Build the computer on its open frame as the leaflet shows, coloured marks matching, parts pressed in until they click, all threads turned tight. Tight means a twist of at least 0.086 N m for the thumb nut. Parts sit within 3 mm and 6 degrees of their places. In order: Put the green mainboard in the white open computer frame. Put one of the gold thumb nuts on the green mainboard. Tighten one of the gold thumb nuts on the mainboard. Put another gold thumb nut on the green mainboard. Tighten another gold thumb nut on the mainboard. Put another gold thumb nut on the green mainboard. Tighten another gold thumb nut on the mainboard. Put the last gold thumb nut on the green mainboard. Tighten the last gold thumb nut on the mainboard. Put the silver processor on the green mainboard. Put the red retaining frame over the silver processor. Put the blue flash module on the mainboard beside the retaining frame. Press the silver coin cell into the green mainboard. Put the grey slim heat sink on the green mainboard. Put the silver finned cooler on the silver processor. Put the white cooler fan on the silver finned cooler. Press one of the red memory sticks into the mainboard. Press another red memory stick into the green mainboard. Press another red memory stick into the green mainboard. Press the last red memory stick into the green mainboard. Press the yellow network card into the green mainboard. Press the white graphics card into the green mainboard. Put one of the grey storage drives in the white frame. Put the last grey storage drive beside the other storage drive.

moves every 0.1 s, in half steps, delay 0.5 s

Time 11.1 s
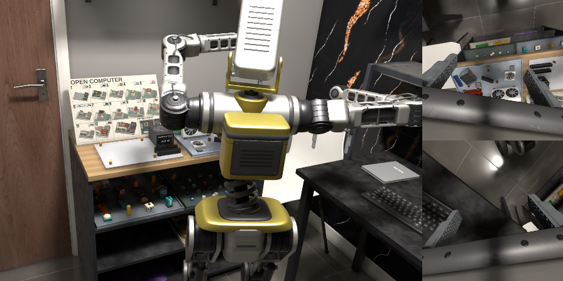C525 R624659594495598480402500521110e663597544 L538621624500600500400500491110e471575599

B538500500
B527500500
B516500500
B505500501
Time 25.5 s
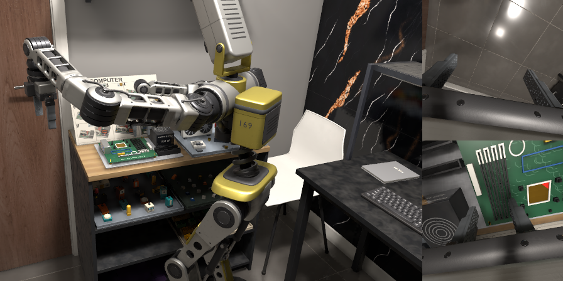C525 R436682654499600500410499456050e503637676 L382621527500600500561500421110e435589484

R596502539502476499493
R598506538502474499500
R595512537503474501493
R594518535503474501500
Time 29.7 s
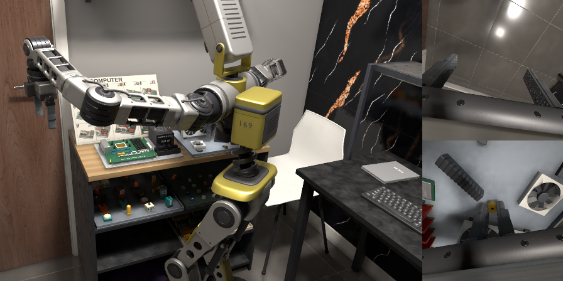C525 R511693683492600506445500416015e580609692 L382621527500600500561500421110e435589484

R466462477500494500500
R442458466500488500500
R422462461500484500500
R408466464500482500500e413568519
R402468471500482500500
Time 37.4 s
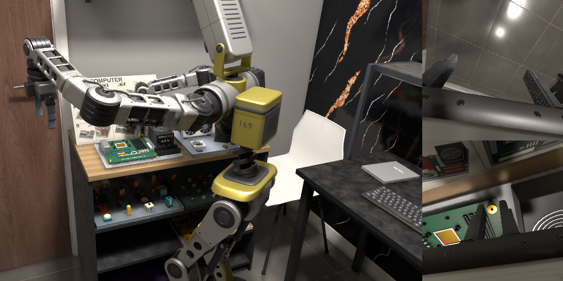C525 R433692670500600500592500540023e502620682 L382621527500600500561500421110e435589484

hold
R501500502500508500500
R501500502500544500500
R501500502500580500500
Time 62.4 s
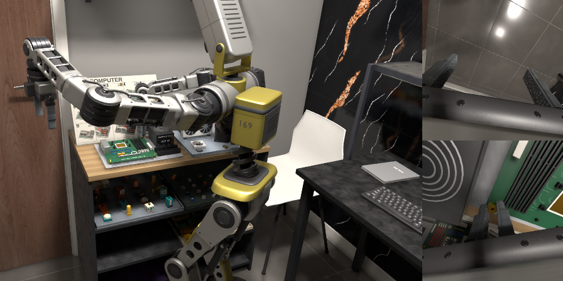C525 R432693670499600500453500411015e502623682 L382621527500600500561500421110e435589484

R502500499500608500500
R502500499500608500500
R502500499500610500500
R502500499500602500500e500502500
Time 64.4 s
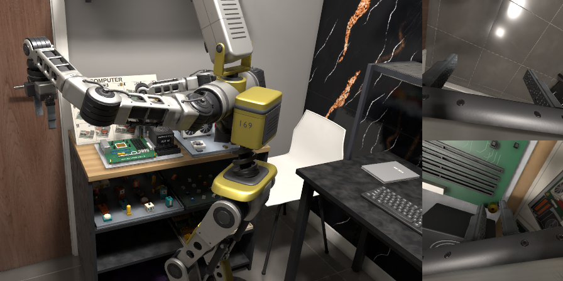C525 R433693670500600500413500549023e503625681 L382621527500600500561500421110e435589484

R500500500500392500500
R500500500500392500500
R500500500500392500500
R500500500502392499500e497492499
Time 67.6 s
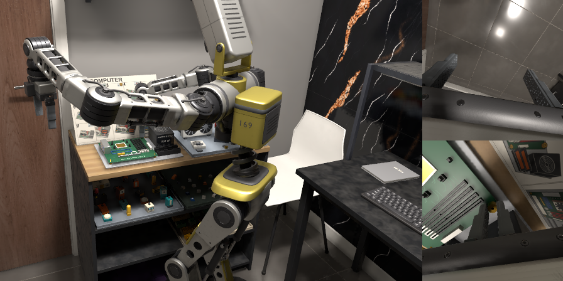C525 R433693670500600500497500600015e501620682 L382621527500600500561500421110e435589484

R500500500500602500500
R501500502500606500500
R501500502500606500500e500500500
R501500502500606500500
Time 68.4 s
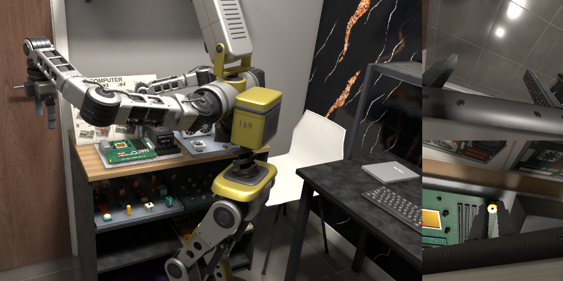C525 R433693669500600500573500569015e501620682 L382621527500600500561500421110e435589484

R501500502500606500500e500500500
R504500503500606500500
R504500503499606498500
R504500503499606498500
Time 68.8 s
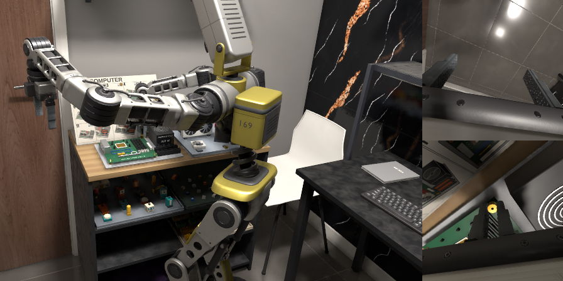C525 R432693669500600500600500504015e502620682 L382621527500600500561500421110e435589484

R503500501501606497500e499500498
R503500501501606497500
R503500501499608498500
R503500501500608500500e503502501
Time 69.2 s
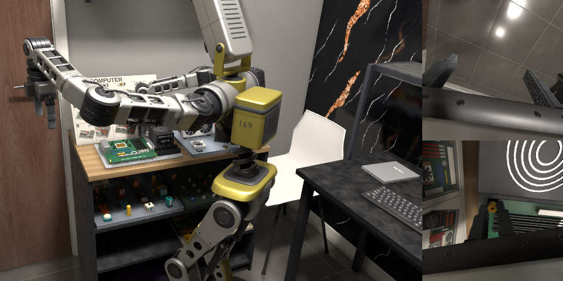C525 R432693669499600500565501424015e502621682 L382621527500600500561500421110e435589484

R503500501500606500500
R501500502500606500500
R501500502500608500500e500504500
R501500502500608500500
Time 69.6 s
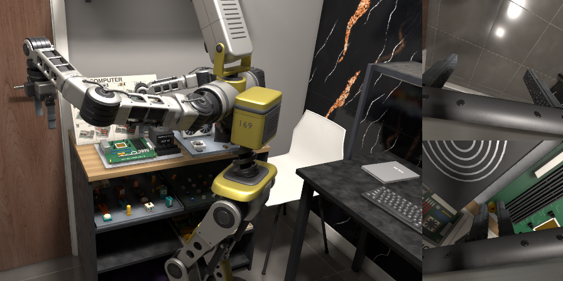C525 R432693670500600500490500401015e502622682 L382621527500600500561500421110e435589484

R501500502500606500500
R503500501500606500500e498500501
R503500501500608500500
R502500499499608498500
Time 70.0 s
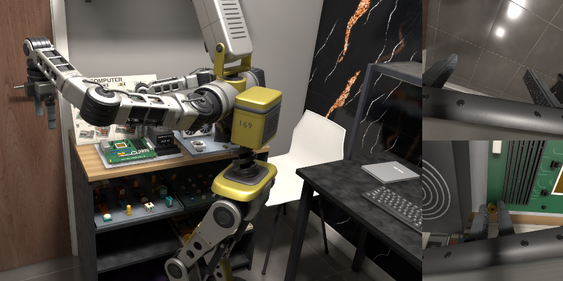C525 R433693670500600500421500439016e502623682 L382621527500600500561500421110e435589484

R502502499499606498500
R501502497500598500500
R499502498500562500500e500498500
R500500500500522500500
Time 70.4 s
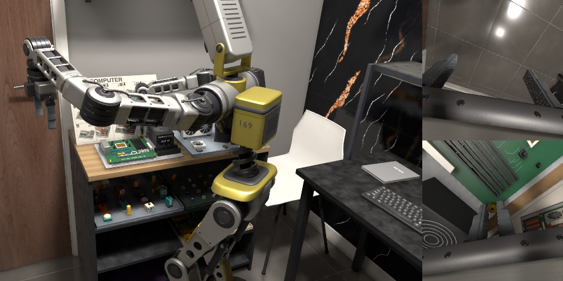C525 R432693670499600500401499515016e502623682 L382621527500600500561500421110e435589484

hold
hold
R500500500500500500510
R500500500500500500508
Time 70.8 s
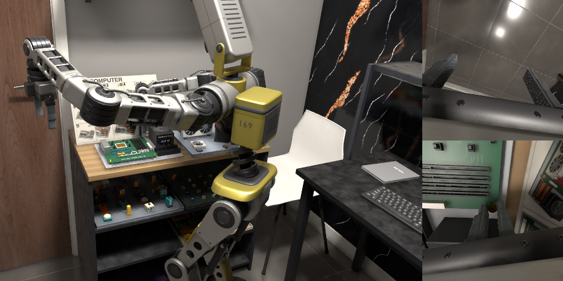C525 R433693670500600500437500578015e503625681 L382621527500600500561500421110e435589484

hold
hold
R500496500
R503474501
R508448503500496500500
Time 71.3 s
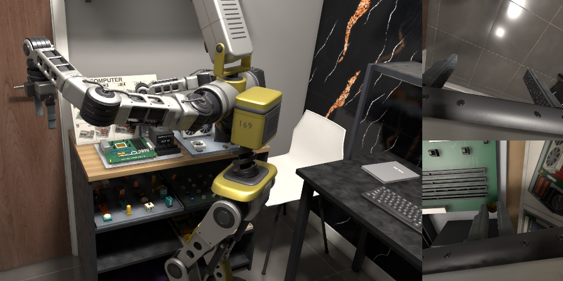C525 R433693670500600500441500581017e503624682 L382621527500600500561500421110e435589484

R523432506500490500500
R541432510500484500500
R561444518500476500500
R578458521499468498500
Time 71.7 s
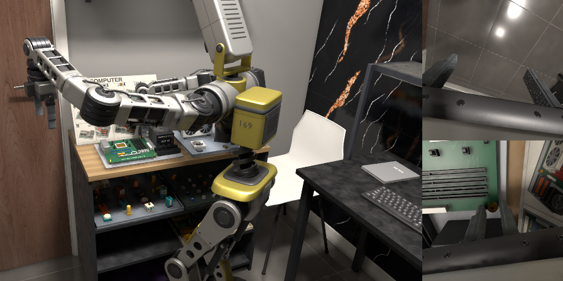C525 R433692670500600500441500581023e503624682 L382621527500600500561500421110e435589484

R586470523499464498500
R590478526499464498500
R591480525499464498500e589478529
R591482525499462498500
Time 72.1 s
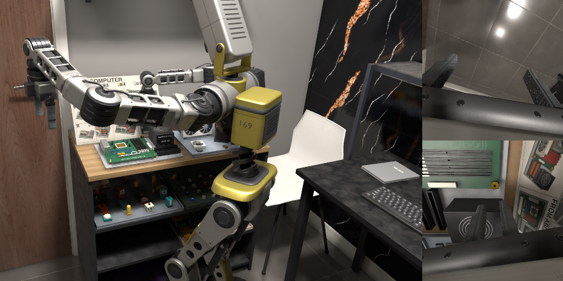C525 R439678672499600500433499574023e508619687 L382621527500600500561500421110e435589484

R589484524500462500500
R589488524500464500500
R591494525499464498500
R591498525499462498503
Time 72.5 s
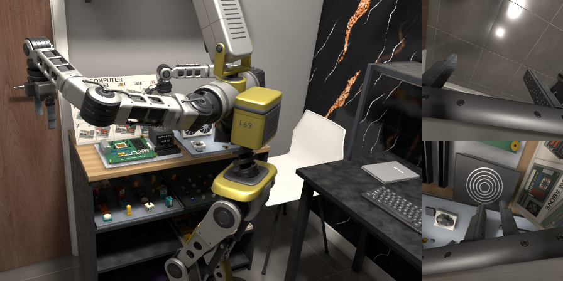C525 R458671677500600500416500554023e526615696 L382621527500600500561500421110e435589484

R589500524499462498500
R589502524499464498500
R590502526499464498500
R590500526500464500500
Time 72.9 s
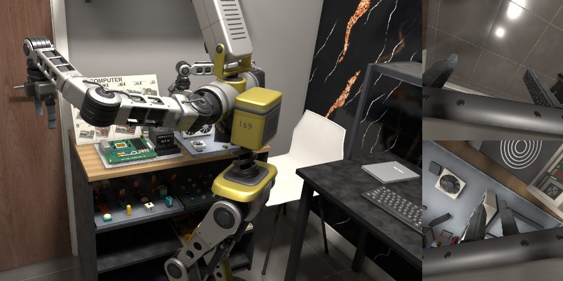C525 R476668682499600500405499532023e546611699 L382621527500600500561500421110e435590484

R589504524502464499500
R589510524502464499503
R589520524499462498500
R589532524499462498500
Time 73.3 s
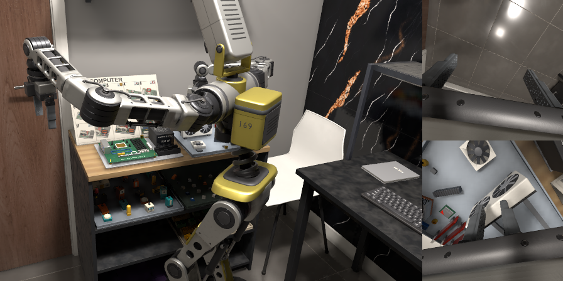C525 R498668689500600500400500500026e568609697 L382621527500600500561500421110e435590484

R589542524500464500500
R590548526500464500500
R587552525500464500500e536484461
R578552521502468499500e528492468
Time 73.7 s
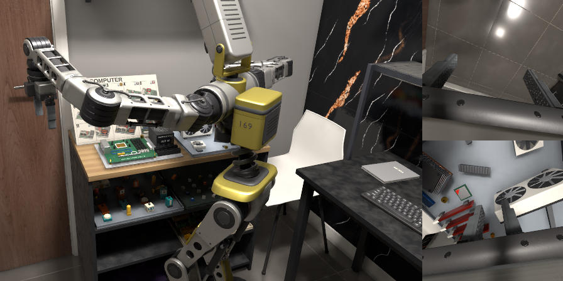C525 R518669694499600500404500473029e587605688 L382621527500600500561500421110e435590484

R557546516502476499500
R539536510499484498500
R519518506500492500500
R505506502
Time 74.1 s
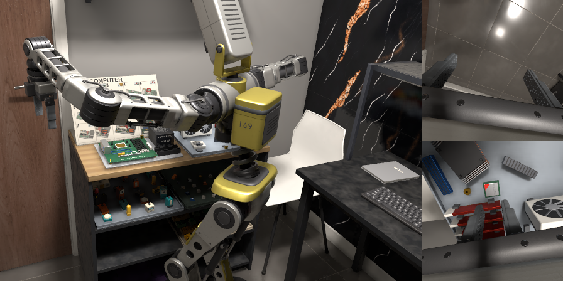C525 R538679700500600500415500447029e600600677 L382621527500600500561500421110e435590484

hold
hold
hold
R498518501
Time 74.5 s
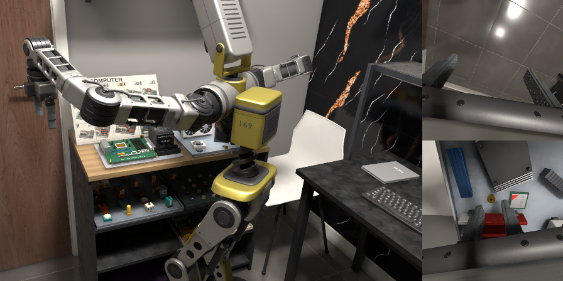C525 R549688703500600500425500434029e604598673 L382621527500600500561500421110e435589484

R498536501
R500538500
R500530500
R500516500
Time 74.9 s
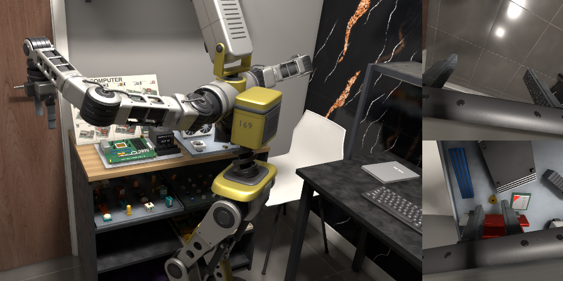C525 R549688703500600500425500434029e604598673 L382621527500600500561500421110e435589484

hold
hold
R500500500500498500495
hold
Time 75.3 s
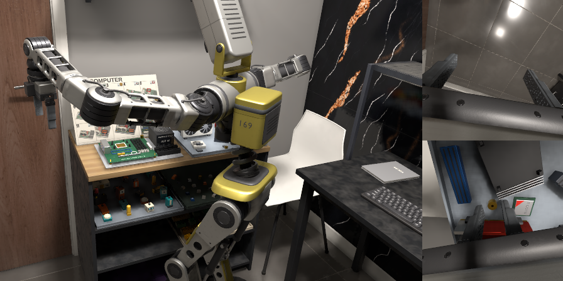C525 R549695703500600500425500434029e602599675 L382621527500600500561500421110e435589484

R500500500500500500495
hold
R500500500500500500495
hold
R500500500500500500495
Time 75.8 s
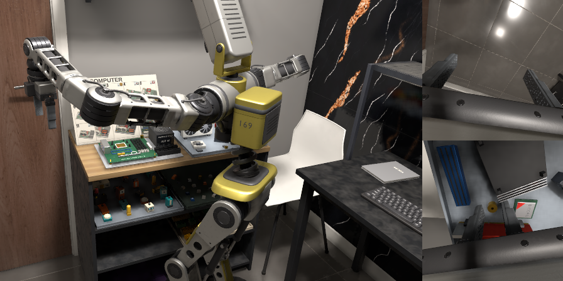C525 R549696703500600500425500433024e601599676 L382621527500600500561500421110e435589484

hold
R500498500
R500488500
R500478500
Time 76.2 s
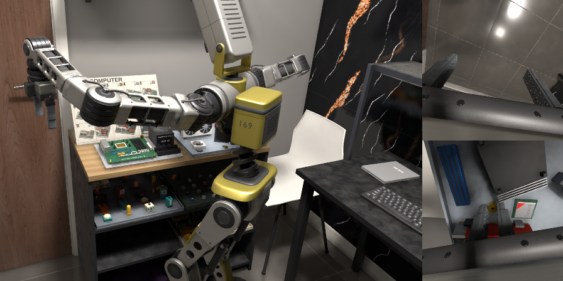C525 R549696703500600500425500433015e601599676 L382621527500600500561500421110e435589484

R500478500
R500482500
R500488500
hold
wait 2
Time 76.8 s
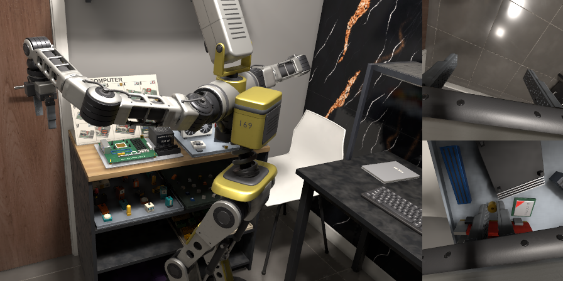C525 R549694703500600500425500433015e602599675 L382621527500600500561500421110e435589484

R493478495499494498500
R485458488499486498500
R474462480500476500500e504502495
R466476473500468500500e501510502
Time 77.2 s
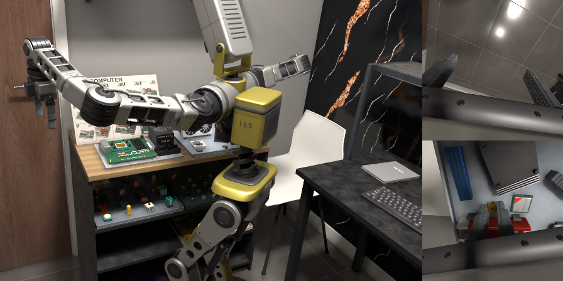C525 R549691703500600500425500433015e603598674 L382621527500600500561500421110e435589484

R460488471500464500500e490510512
R460494471500462500500e485504519
R460498471500462500500e482502522
R460500471500464500500e479504524
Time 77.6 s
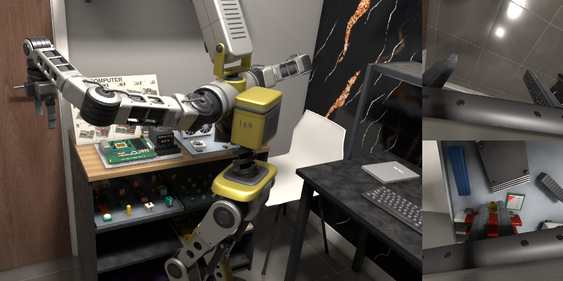C525 R547686701501600500431500428015e604597673 L382621527500600500561500421110e435589484

R460502469498464501500e478512523
R460500469500464500500
R460500471500464500500
R460500471500464500500
